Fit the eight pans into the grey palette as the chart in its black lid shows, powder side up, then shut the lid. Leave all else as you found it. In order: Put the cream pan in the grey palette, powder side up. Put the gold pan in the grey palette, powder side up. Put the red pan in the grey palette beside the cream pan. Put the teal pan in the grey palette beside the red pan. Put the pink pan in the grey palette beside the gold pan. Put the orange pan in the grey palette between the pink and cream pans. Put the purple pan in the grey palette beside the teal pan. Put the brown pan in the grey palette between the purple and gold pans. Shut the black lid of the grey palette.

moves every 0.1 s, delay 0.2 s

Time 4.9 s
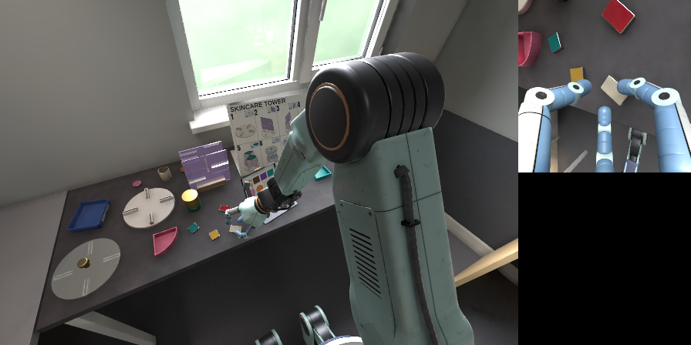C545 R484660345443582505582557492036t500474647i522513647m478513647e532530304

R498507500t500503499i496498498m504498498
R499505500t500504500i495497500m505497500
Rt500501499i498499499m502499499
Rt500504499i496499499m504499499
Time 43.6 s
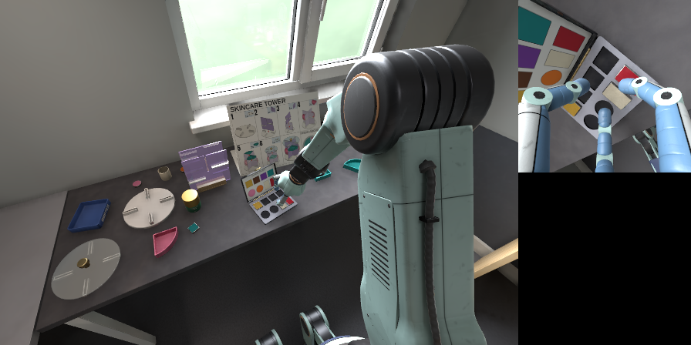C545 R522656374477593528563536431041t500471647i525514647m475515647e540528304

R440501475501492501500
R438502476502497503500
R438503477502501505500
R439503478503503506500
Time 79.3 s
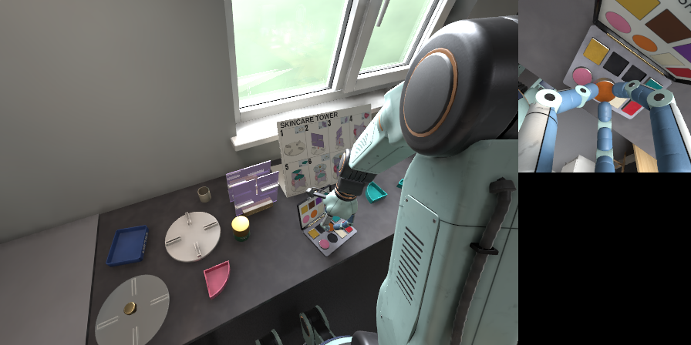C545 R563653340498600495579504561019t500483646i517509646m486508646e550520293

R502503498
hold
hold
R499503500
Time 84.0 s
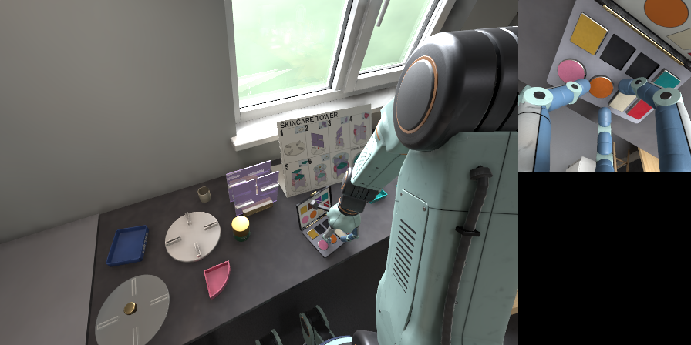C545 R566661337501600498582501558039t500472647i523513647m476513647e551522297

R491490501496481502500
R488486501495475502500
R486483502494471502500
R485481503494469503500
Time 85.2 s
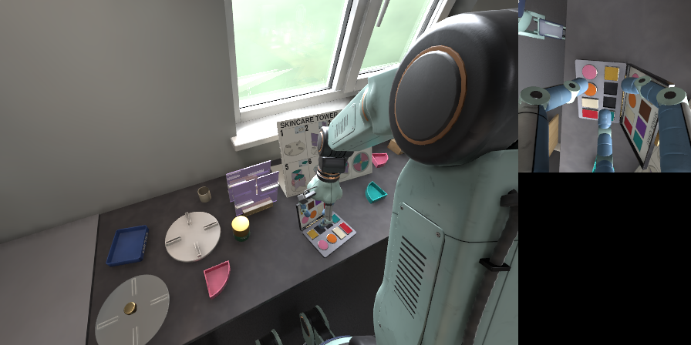C545 R547638341500598479483520596046t500469647i527516647m473515647e545519289

R450474531505474508500
R448476532507475508500
R448480532508475508500
R447483533510473507500
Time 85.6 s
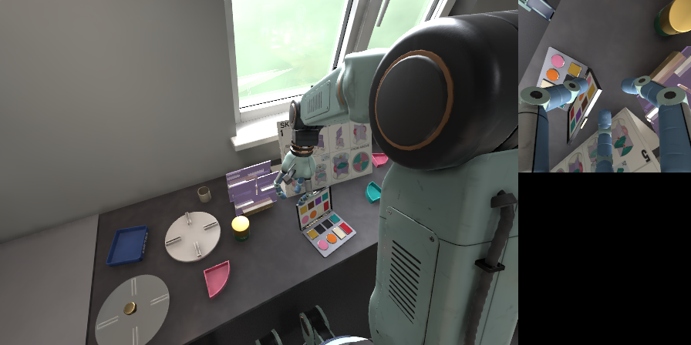C545 R527625353497598482442513581046t500469647i527516647m473515647e541519290

R446488533512472506500
R445491534513472505500
R446497533513472504500
R447502532514471503500
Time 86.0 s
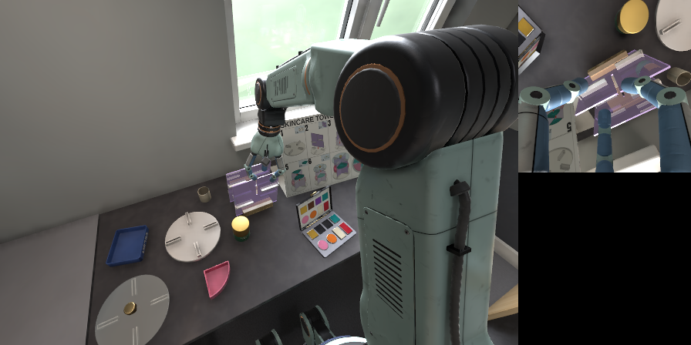C545 R504618367493600493414497552046t500469647i527516647m473515647e535523295

R450510529513471501500
R455518526513471498500
R461526522512470496500
R468531519511470494500
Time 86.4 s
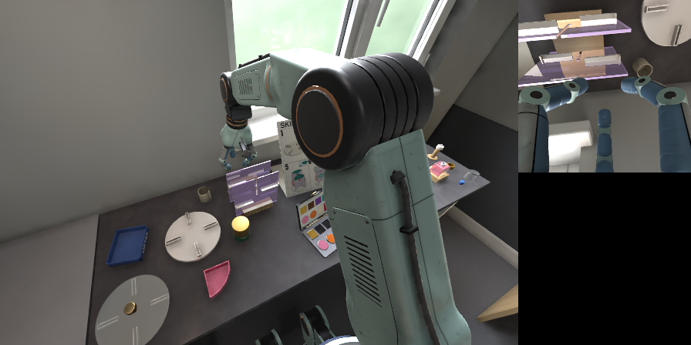C545 R481618381489599507401489510046t500469647i527516647m473515647e526530302

R476533516509470491500
R483533514508470490500
R490533513508471489500
R495532512507473488500
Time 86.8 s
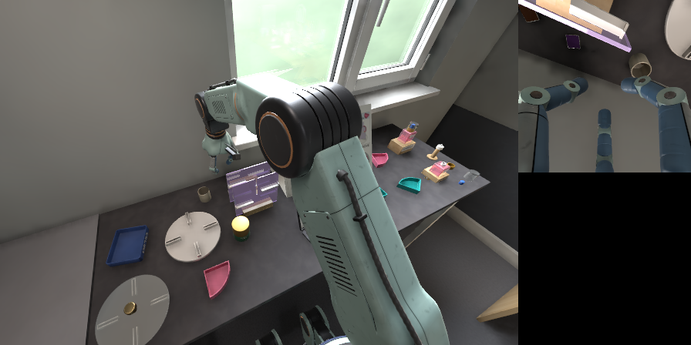C545 R467630389493598517407500464046t500469647i527516647m473515647e516541309

R501531513505475488500
R507533514504476487500
R514534515503478487500
R519534515502480487500
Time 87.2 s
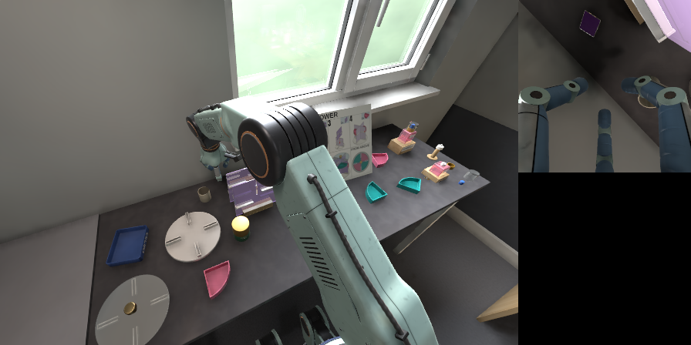C545 R465644395501597525431518430046t500469647i527516647m473515647e510550314

R519528512501485490500
R514521508500490493500
R508511504500495496500
hold
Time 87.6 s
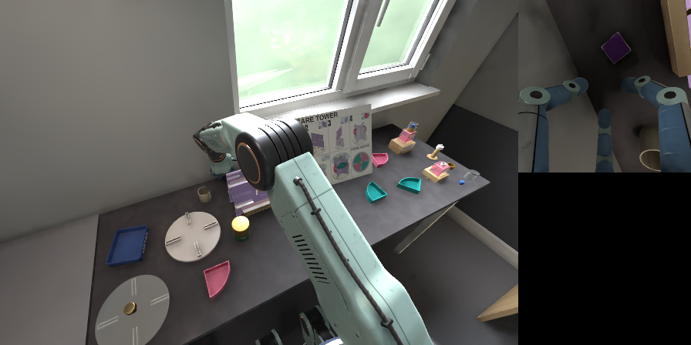C545 R472658401510595528459530414046t500469647i527516647m473515647e509558319

R500500500501500500500
hold
hold
R506500500
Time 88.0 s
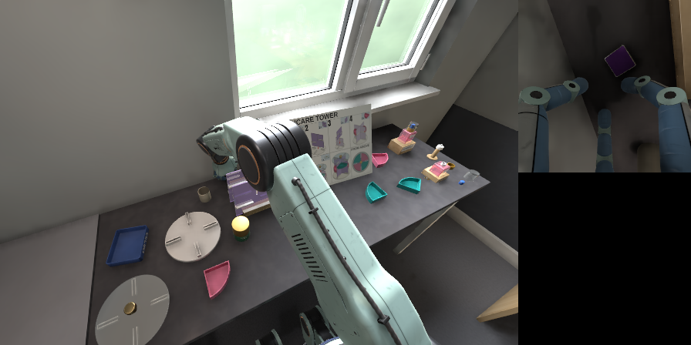C545 R474661402512595529464532412046t500469647i527516647m473515647e508560320

R512500500
R514500501
R514500501500501500500
R514500501
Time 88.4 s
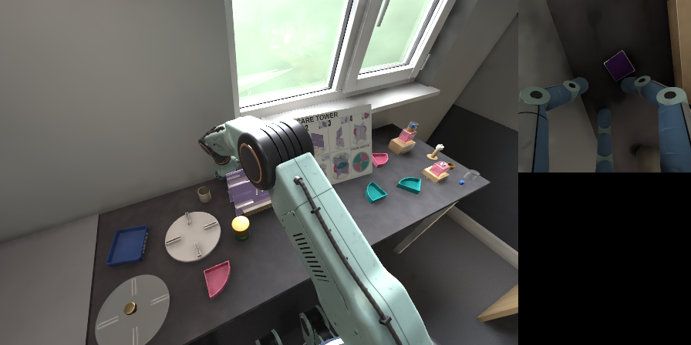C545 R477661402512595529464532412046t500469647i527516647m473515647e510559320

R513500501
R511500501
R509500500
R507499500
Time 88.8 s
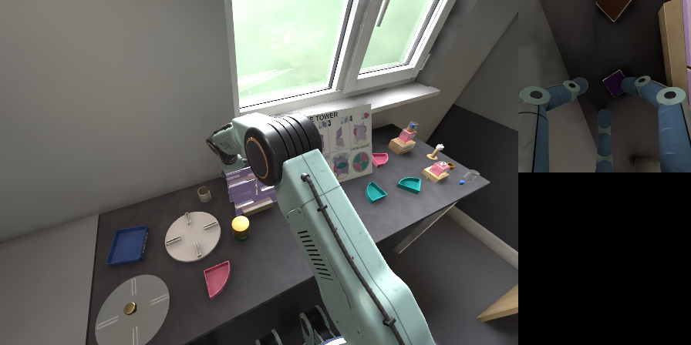C545 R482661403512595529463532413046t500469647i527516647m473515647e512556320

R504500500
hold
hold
hold
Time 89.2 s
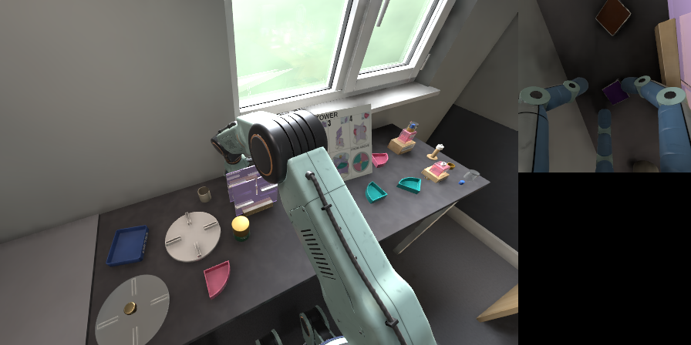C545 R485661403512595529463532413046t500469647i527516647m473515647e514555320

R501504500
R501508500t500506500i495497500m506497500
R500508500t500512500i490494500m511494500
R499506500t500512500i490494500
Rt500503499i496498499m504498499
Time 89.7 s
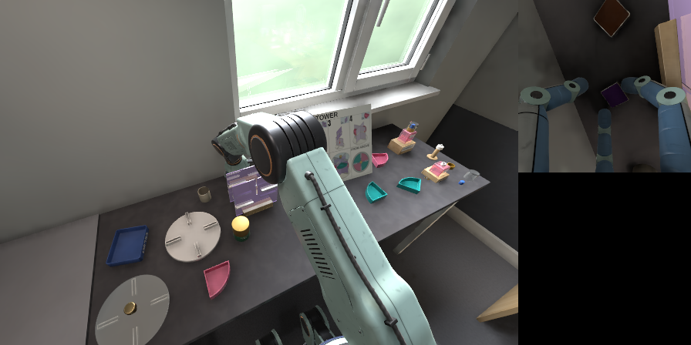C545 R486663403513595529463532413043t500470647i526515647m475515647e514556320

Rt500503499i495498498m505498498
hold
hold
hold
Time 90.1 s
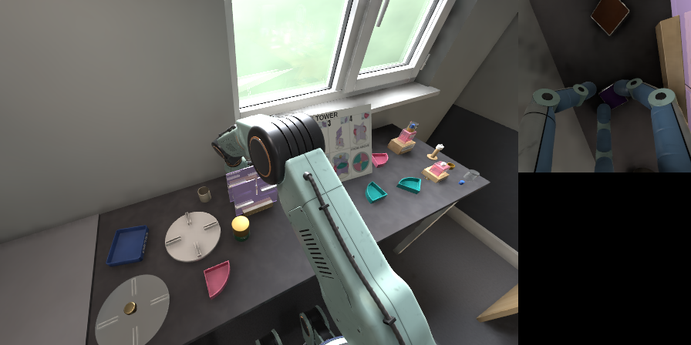C545 R486664403512595529463532413026t500480646i520510646m481510647e513557321

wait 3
R500498501
R500496501
R500493500
R500492500
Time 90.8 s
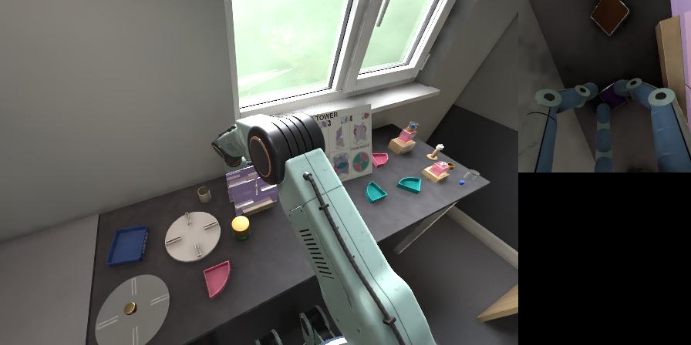C545 R486664403513595529463532413024t500482646i519510646m482509647e513557321

R500494500i496499499
hold
Rt500501501i499500501m500500501
Rt500501500i499500500m501499500
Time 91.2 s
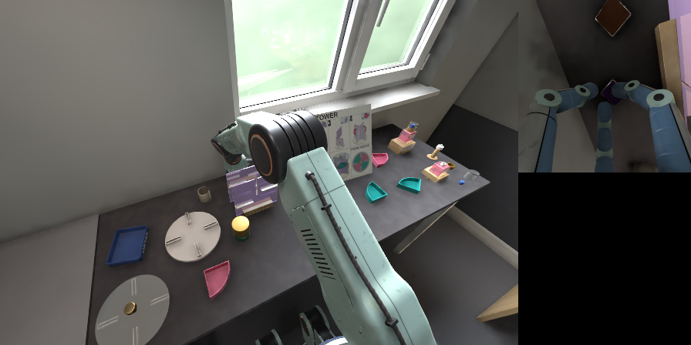C545 R486661403512595529463532413019t500482646i516509645m485508645e514555320

hold
Rt500497500i502501500m498501500
Rt500492501i507504501m493504501
Rt500489500i509505501m490506501
Rt500492500i508504501m491505501
hold
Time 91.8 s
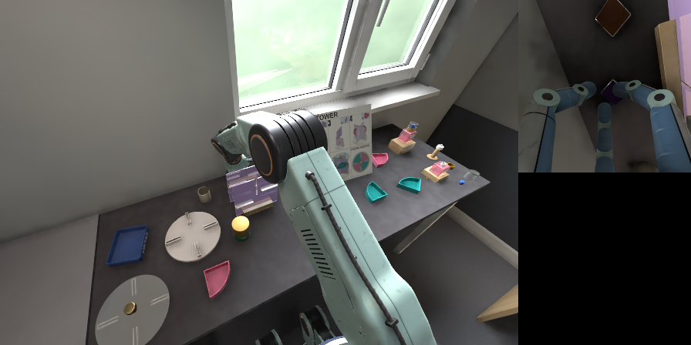C545 R486661403512595529463532413027t500478647i519511646m482510646e514555320

hold
hold
hold
R500500500500501500500
R500501501
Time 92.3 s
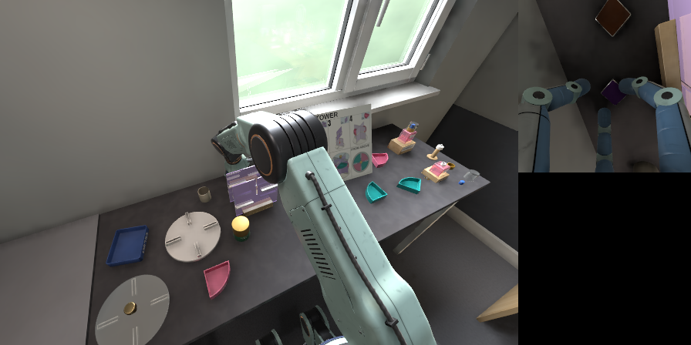C545 R486661403512595529463532413041t500472647i525514647m475514647e514555320

R500505501500501500500
R501508500t500506500i494497500m506497500
R500508500t500503500i498499499m503499499
R500505500t500503499i496498498m504498498
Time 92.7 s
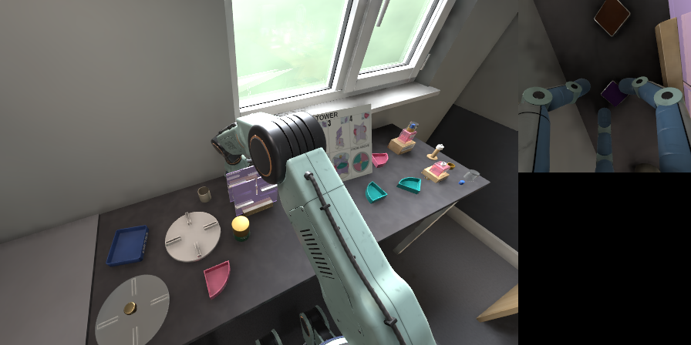C545 R486662403513595529462532413041t500472647i525514647m475514647e514556320

R500503500t500505500i496498500m505497500
Ri497499501m503498501
Ri498499501m503498501
Rt500504500i496498500m504498500
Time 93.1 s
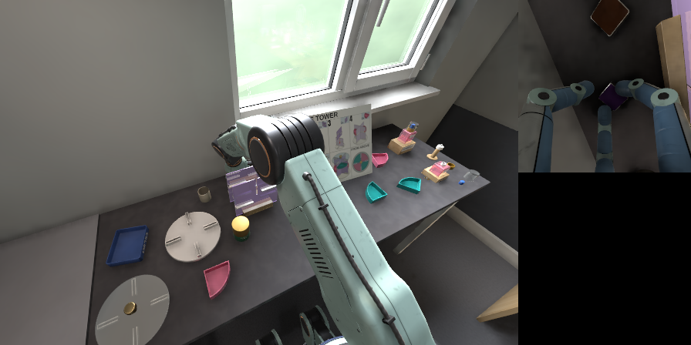C545 R486664403513595529462532413029t500478646i520511646m480511646e513557321

Rt500501500i497499499m503499499
Rt500502499i496498498m505498498
Rt500502499i495498498
R500500500
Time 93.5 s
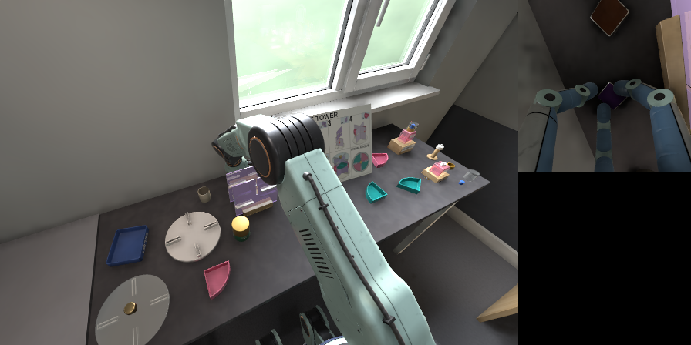C545 R486664403513595529462532413024t500482646i519510647m481509647e513557321

R500498500
R500496500
R500493500
R500491500
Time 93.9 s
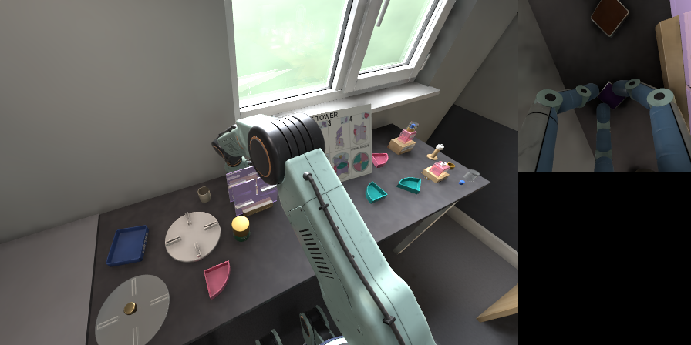C545 R486664403513595529462532413022t500483646i519509646m482509647e513557321

hold
hold
R500500500
hold
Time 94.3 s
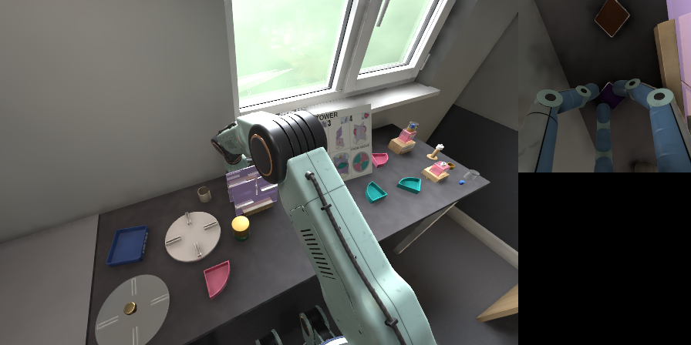C545 R486661403513595529462532413022t500484646i519509646m482509647e514555320

hold
R498500500
R495500500
R491500499
R488500499
R485500499
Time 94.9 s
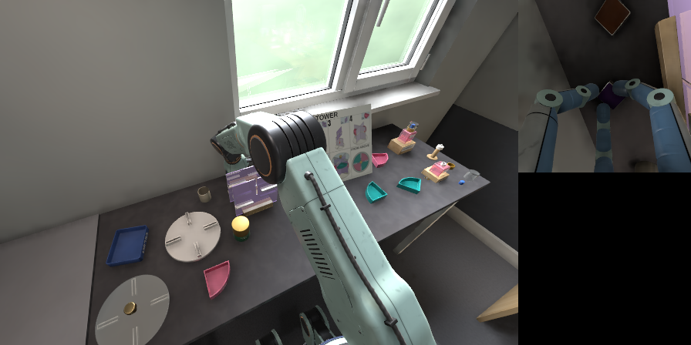C545 R485661403513595529462532413022t500484646i519509646m482509647e513556320

R483500499
R482500498
R482498498500499500500
R486488496500495498500
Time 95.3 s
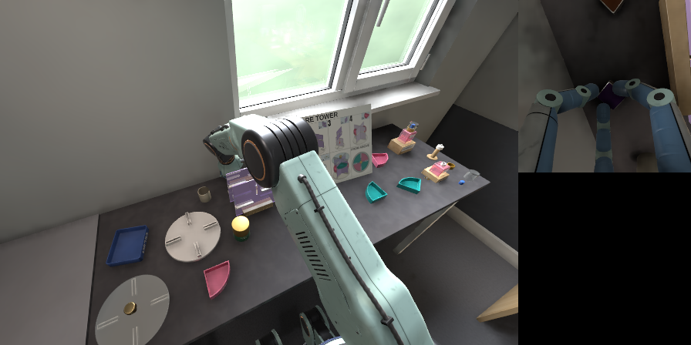C545 R479661403513595529462532413022t500484646i519509646m482509647e510558320

R490477494500491497500
R492462491500486495500
R494451488500483494500
R500444486499488496500
